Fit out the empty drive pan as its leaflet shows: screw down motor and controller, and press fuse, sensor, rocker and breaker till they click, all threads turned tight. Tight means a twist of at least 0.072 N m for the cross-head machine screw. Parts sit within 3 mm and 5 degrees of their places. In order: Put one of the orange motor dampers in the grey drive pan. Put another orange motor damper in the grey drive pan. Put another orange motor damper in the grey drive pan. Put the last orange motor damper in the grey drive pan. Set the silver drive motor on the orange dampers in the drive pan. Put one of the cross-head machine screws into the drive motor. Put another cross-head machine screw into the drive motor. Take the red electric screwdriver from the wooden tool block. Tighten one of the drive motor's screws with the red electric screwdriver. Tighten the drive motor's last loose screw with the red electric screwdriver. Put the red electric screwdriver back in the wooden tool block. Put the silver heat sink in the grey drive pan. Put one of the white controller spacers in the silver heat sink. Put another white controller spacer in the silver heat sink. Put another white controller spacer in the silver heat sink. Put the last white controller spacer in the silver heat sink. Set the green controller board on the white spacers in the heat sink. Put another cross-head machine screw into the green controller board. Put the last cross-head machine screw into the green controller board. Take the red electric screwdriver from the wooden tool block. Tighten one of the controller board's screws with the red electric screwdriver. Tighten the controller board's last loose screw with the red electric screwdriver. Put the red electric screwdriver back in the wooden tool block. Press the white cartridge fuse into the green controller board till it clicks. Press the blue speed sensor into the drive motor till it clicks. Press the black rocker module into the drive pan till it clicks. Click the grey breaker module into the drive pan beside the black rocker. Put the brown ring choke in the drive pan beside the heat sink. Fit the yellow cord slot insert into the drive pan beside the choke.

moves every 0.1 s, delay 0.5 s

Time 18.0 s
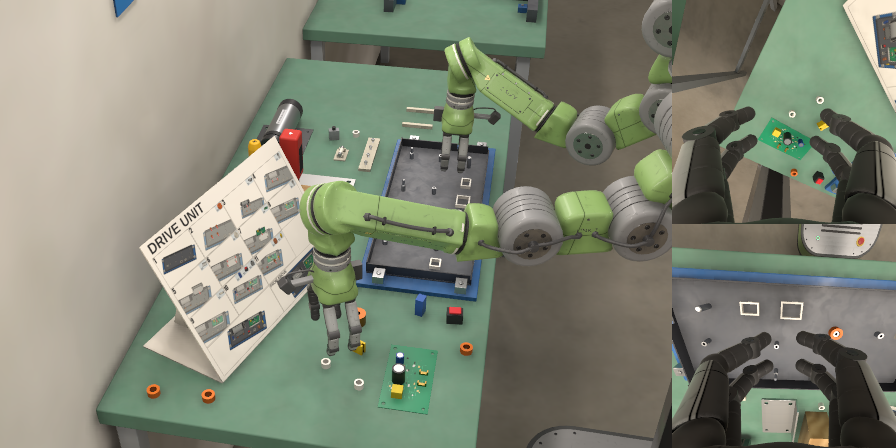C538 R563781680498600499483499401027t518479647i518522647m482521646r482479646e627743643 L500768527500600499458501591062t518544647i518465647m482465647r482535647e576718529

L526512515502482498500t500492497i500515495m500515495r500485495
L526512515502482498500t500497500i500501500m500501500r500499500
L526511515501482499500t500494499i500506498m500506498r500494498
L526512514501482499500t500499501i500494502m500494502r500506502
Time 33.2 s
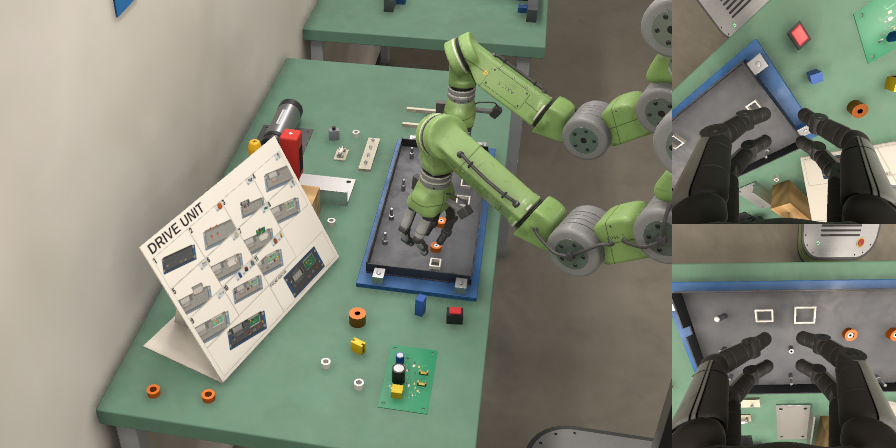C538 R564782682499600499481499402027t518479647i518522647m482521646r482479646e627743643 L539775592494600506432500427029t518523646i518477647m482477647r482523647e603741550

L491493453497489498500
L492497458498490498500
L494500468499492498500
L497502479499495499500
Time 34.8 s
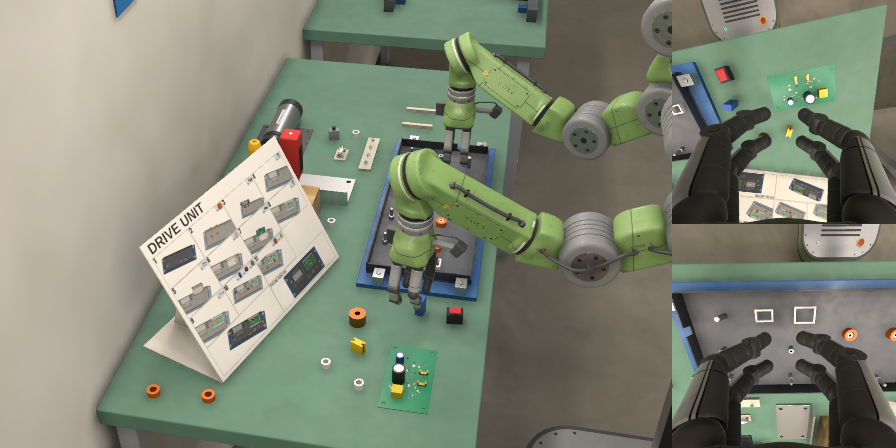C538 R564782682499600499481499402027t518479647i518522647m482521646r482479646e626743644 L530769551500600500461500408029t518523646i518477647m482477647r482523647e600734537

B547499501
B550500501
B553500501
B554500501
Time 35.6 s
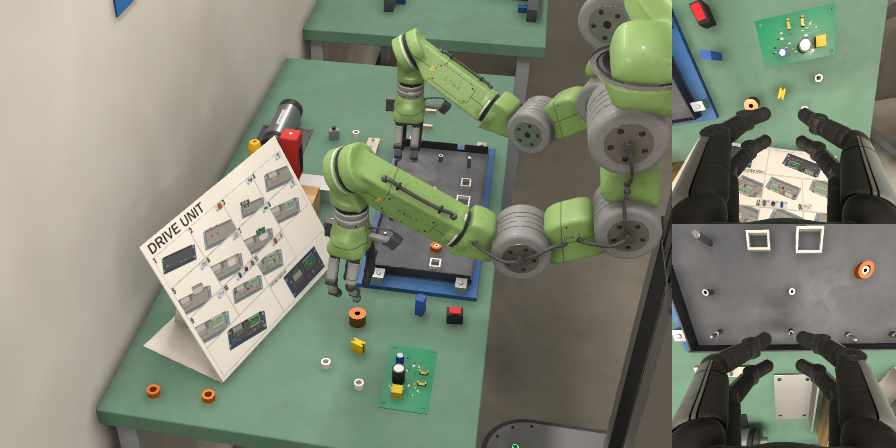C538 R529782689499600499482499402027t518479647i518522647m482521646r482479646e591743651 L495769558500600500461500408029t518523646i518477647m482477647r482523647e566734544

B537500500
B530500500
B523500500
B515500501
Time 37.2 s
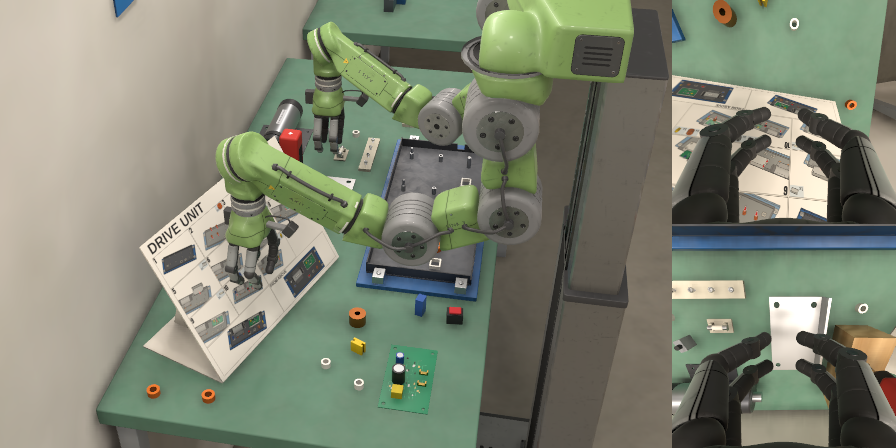C538 R491782696500600499482499402027t518479647i518522647m482521646r482479646e554743658 L459769565500600500461500408029t518523646i518477647m482477647r482523647e530734552

R498477518500503500500e495498505 L486502476502502500500e492493492
R498471526500504500500e492497509 L481505468502502501500e489494490
R497468533500505499500 L477508463501501503500
R497468538499507499500 L474510461500500504500
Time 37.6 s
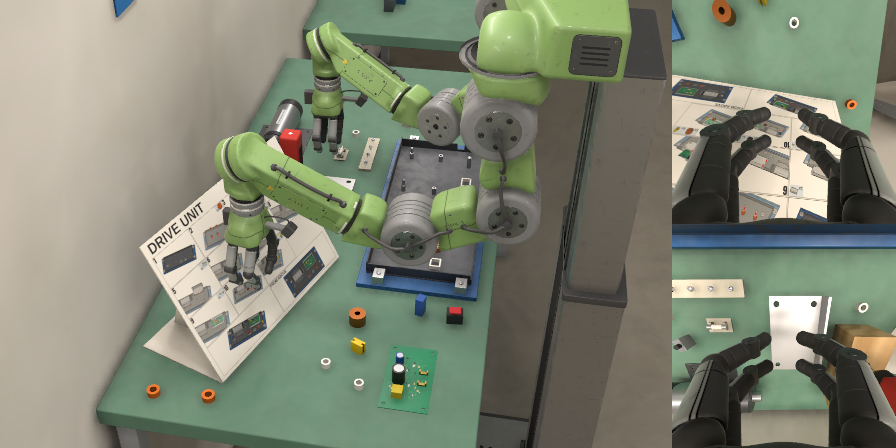C538 R492781697500600499481499402027t518479647i518522647m482521646r482479646e554742659 L458769564500600501462501408029t518523646i518477647m482477647r482523647e529734551

R498470541500507500500 L472510462500498504500e481500487
R498473543501507500500 L470508463500497504500
R498476544501508500500 L468508465500495505500
R498479543501508500500 L466510468500493505500
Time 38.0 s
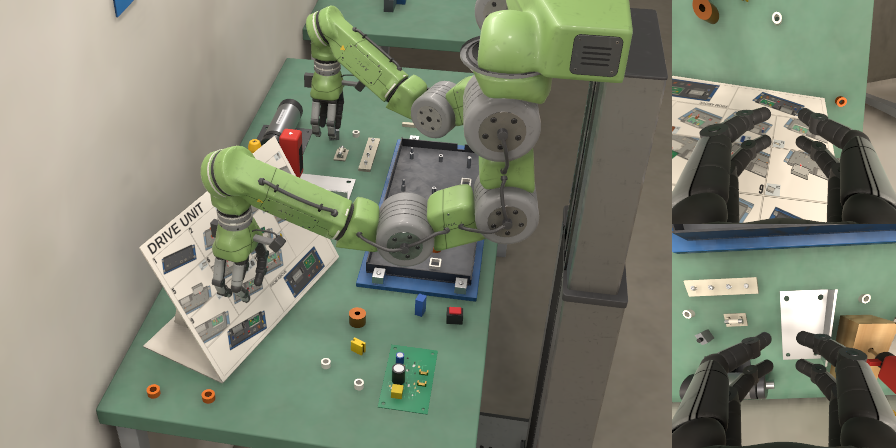C538 R490770708499600500476499403027t518479647i518522647m482521646r482479646e549735666 L450771552499600504459503409029t518523646i518477647m482477647r482523647e525732547

R498483539501507500500 L463513473500489505500
R498488534501506500500 L462516478500485506500
R499495524501504500500 L463522487500480507500
R501500514501503501500 L465526497500476507500
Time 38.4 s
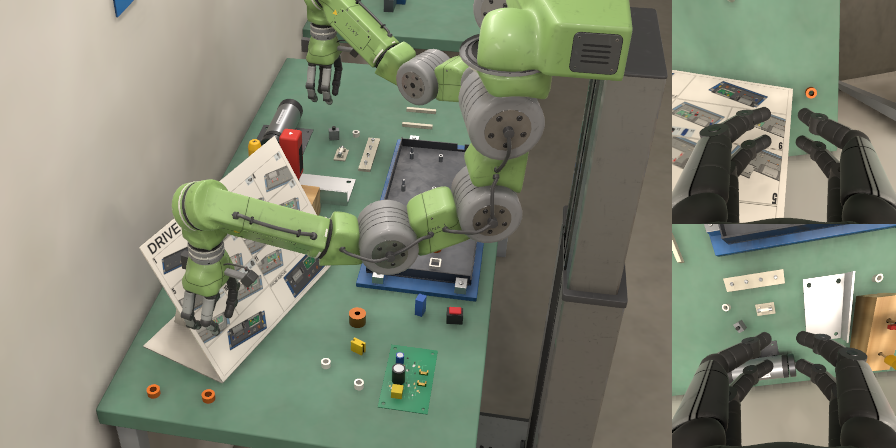C538 R489759724500600499466499406027t518479647i518522647m482521646r482479646e542723678 L438775538495600504462502408029t518523646i518477647m482477647r482523647e515731541

R501501506 L471526506500477507500
R501499501 L478522510500482507500
L486516509500488506500
L492509506500492504500
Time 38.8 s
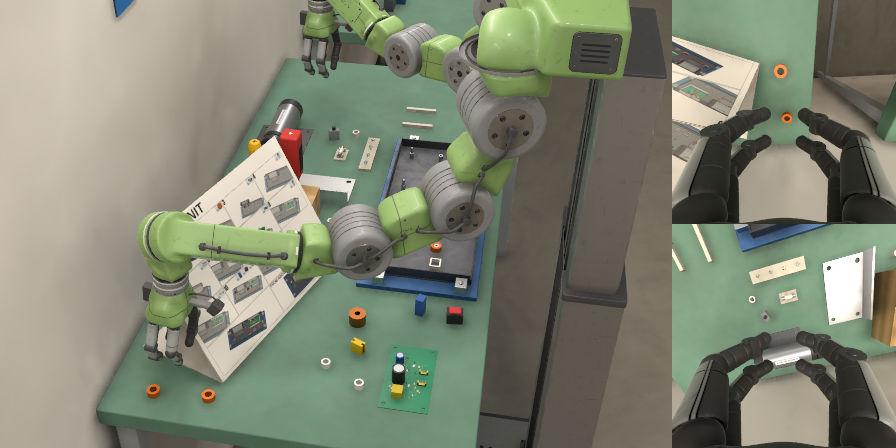C538 R487753741500600499457499410027t518479647i518522647m482521646r482479646e537717689 L422782527488599503480500402029t518523646i518477647m482477647r482523647e504729537

L497504503
hold
hold
hold
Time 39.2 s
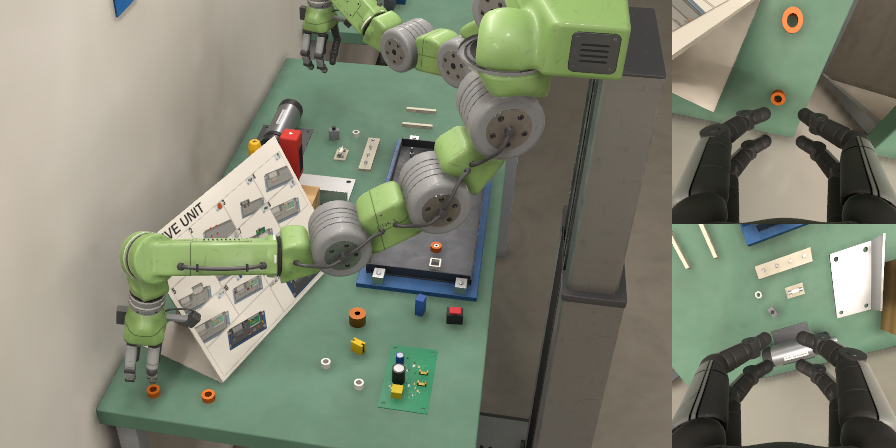C538 R487754743500600500455500411027t518479647i518522647m482521646r482479646e537717690 L409793529480598498510500400029t518523646i518477647m482477647r482523647e499727539

hold
L504508499499500501500e502511501
L505517499
L504523499
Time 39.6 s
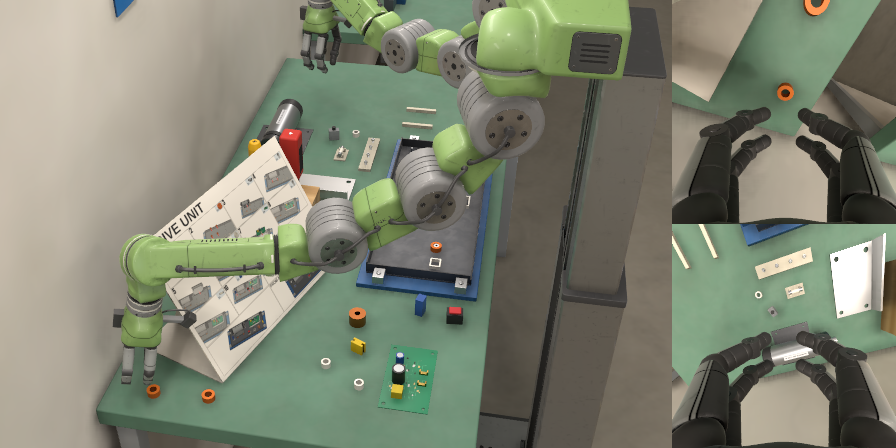C538 R487754743500600500455500411027t518479647i518522647m482521646r482479646e537717690 L408794530478598497515500401029t518523646i518477647m482477647r482523647e499727539

L501522499
L502519500
L502512500
L502506500
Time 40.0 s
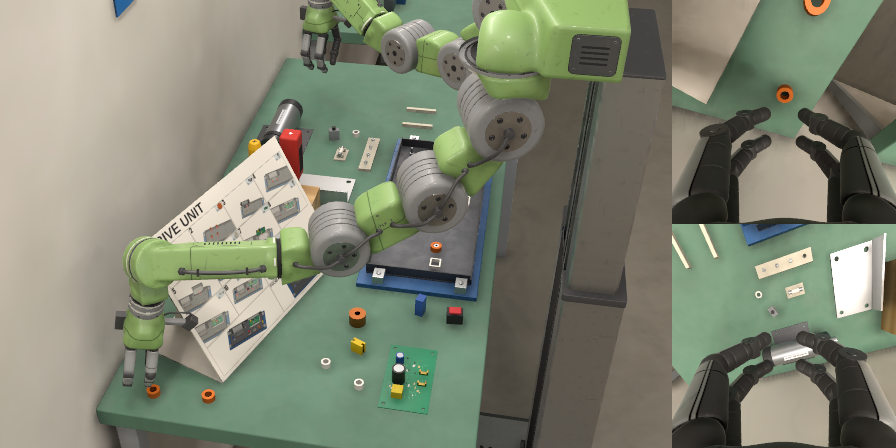C538 R487754743500600500455499410027t518479647i518522647m482521646r482479646e537718690 L409799530478597496514500401029t518523646i518477647m482477647r482523647e500731540

L502501499
hold
hold
hold
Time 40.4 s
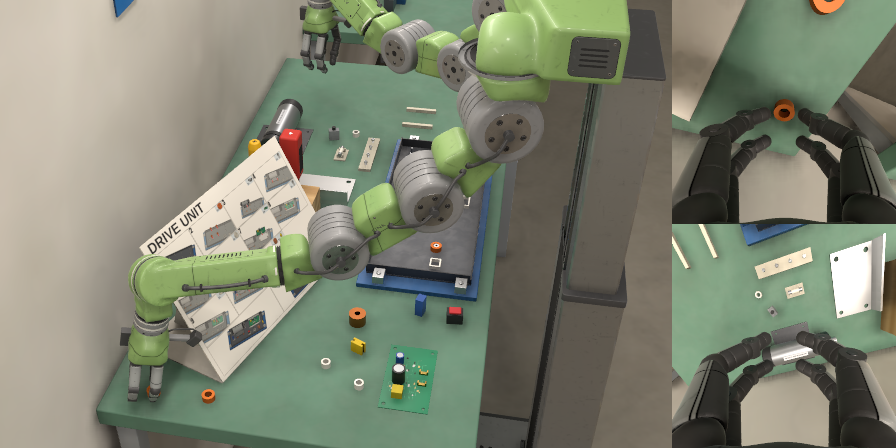C538 R487754743500600500455500411027t518479647i518522647m482521646r482479646e537718690 L409807530477597496515500401029t518523646i518477646m482477647r482523647e499731540

hold
hold
hold
L501501499
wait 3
Lt500495500i500504500m500505500r500495500
hold
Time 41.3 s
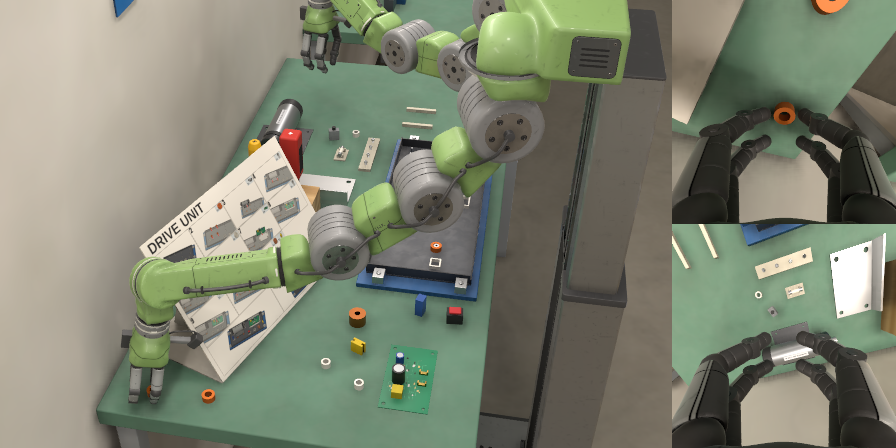C538 R487754743499600500455500411027t518479647i518522647m482521646r482479646e537718690 L409807530477597496515500401029t518523646i518477646m482477647r482523647e499731539

Lt500495500i500505500m500505500r500495500
Lt500495500m500505500r500495500
Lt500495500i500505500m500505500r500495500
Lt500495500i500505500m500505500r500495500
Lt500501500i500501500m500506500r500494500
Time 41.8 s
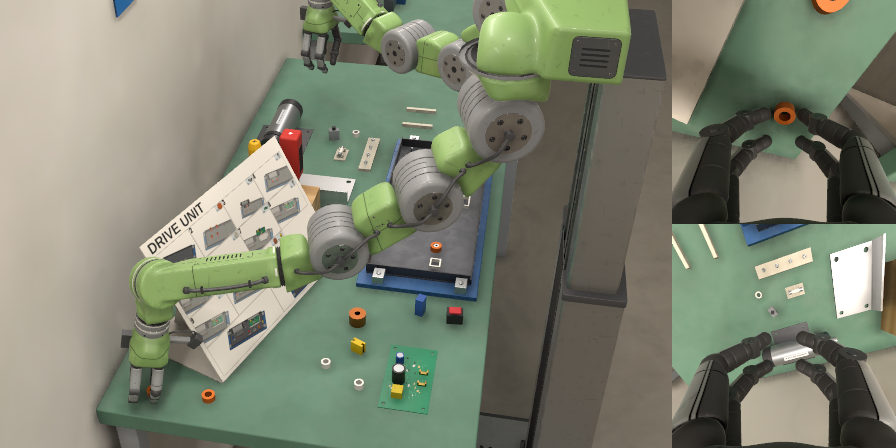C538 R487754743499600500455500411027t518479647i518522647m482521646r482479646e537718690 L409807530477597497514500401025t518519647i518478647m482480647r482520647e499731539

Lt500497498i500506498m500504498r500496498
Lt500493497i500511496m500508496r500492496
Lt500490496i500516494m500510494r500490494
Li500515495m500508496r500492496
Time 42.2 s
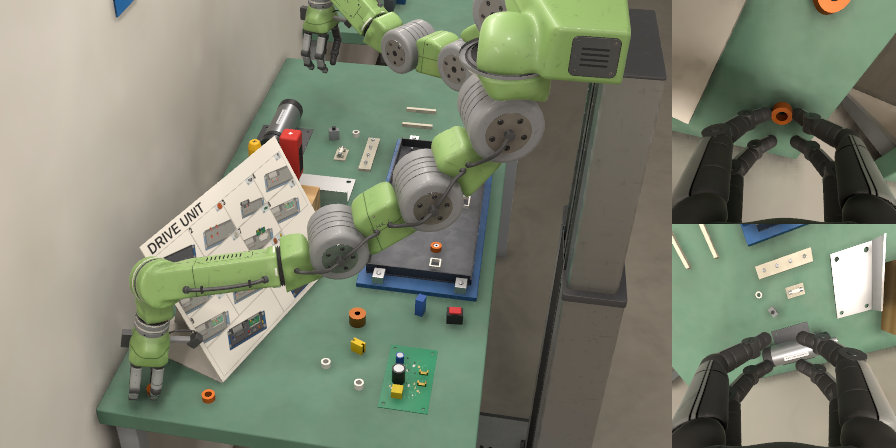C538 R487754743499600500455500411027t518479647i518522647m482521646r482479646e537718690 L409807530477597497515500401020t518515647i518479647m482487647r482513647e499731539

hold
hold
L502494498
L502486498
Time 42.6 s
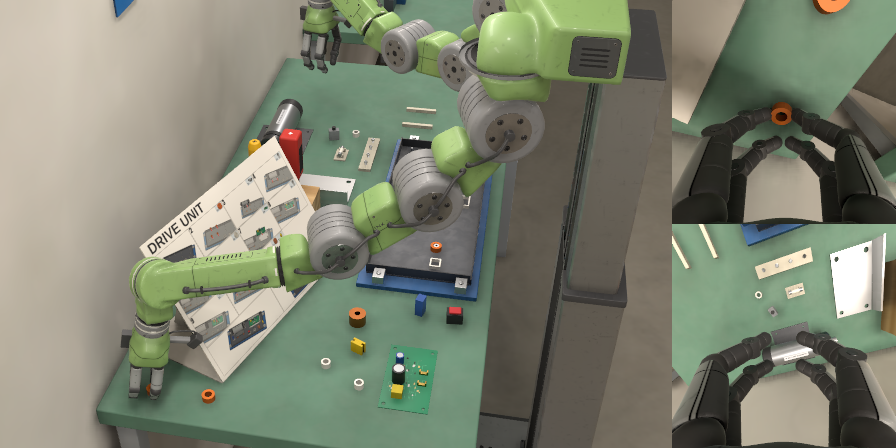C538 R487754743500600500455500411027t518479647i518522647m482521646r482479646e537718690 L409807530477597497515500401018t518514646i518480646m482493644r482507644e499731539

L501475498500501500500t500494498i500510497m500501500r500499500
L505469497501504499500t500497499i500506499m500498501r500502501
L519466491502514499500t500495499i500508499m500500501r500500501
L533467487503525499500t500494498i500509498m500502500r500498500
L544473491504531498500t500493498i500511497m500504499r500496499
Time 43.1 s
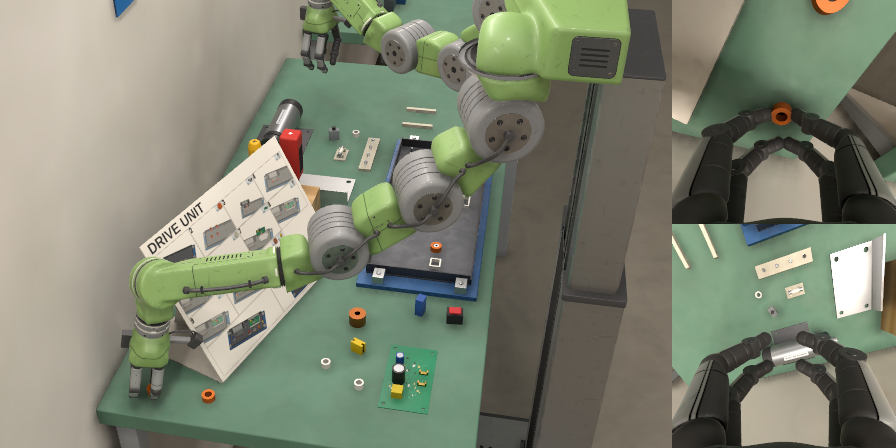C538 R487754743500600500455500411027t518479647i518522647m482521646r482479646e537718690 L409805530477597496515500401017t518514646i518480646m482494643r482506643e500732539

L548481500504532498500t500492497i500512496m500505498r500495498
L548490512503528497500t500491496i500514495m500505497r500495497
L547496523502524497500m500506497r500494497
L544500531501520497500
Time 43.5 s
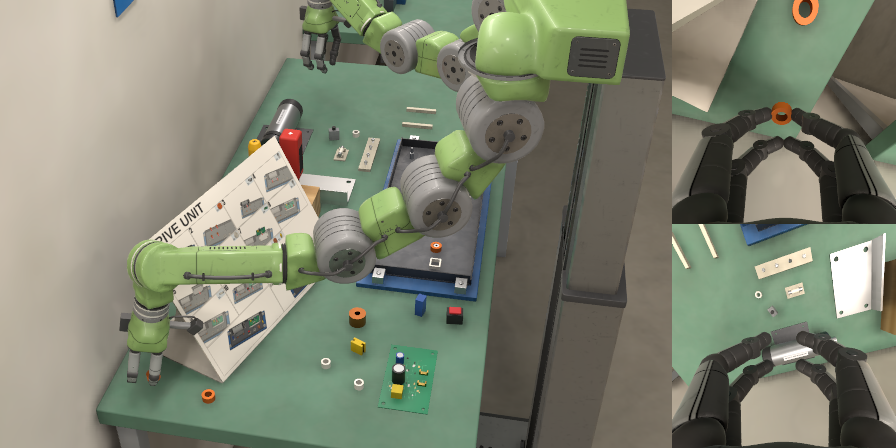C538 R487754743500600500455500410027t518479647i518522647m482521646r482479646e537718690 L416791527478597503494502400018t518514647i518480647m482493644r482507644e507735537

L540503535501517497500
L538505538501513497500
L537506540500510498500
L535505541500508498500
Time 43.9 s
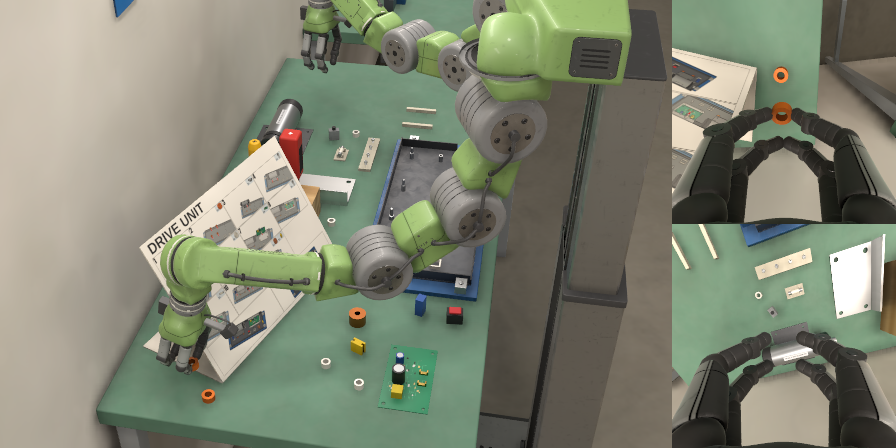C538 R487754743499600500455500411027t518479647i518522647m482521646r482479646e537718690 L434785530483598514458506409017t518514646i518480647m482494644r482506644e521741537

L533505542501505498500
L532505543500503499500
L532504543
L532503543
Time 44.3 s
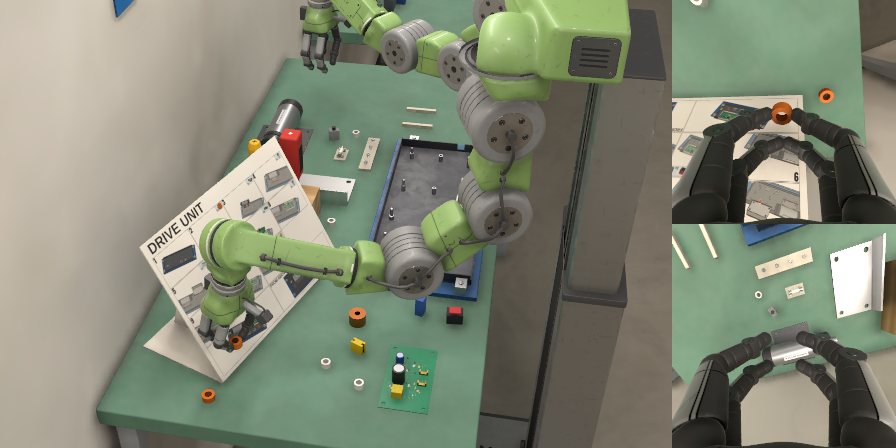C538 R487754743500600500455500411027t518479647i518522647m482521646r482479646e537718690 L451786546489598518439507421017t518514646i518480647m482494644r482506644e534745543

L532502543501499500500
L532501543501497500500
L532501543500495500500
L533502543500493500500
